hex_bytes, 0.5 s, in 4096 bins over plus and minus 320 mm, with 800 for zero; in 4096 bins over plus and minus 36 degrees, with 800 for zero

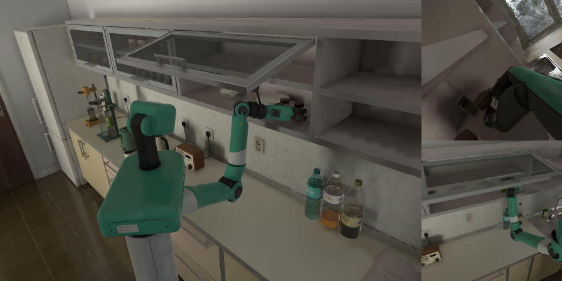R 360 496 1231, 76 29 59, 61 0 -79, 31, tips 21 30 153, 30 81 154, 6 82 154. Camera 1163, -3 45 89, 100 7 0

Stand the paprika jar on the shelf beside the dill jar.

7E080080E80080A7FEDD0800800800800800800800800800
